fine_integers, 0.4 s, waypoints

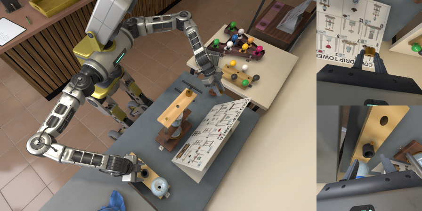R 436 -414 827, 38 18 -91, -42 91 0, 63. L 639 119 953, 69 -17 -71, 24 97 0, 29. Base. Camera 586 -487 1729, -23 43 -87, 90 44 -2
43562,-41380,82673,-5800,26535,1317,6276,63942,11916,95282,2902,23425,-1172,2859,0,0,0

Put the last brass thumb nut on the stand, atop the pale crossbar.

43582,-41389,82690,-5800,26530,1316,6276,59028,2110,106321,5297,23097,-2162,1860,0,-1,0
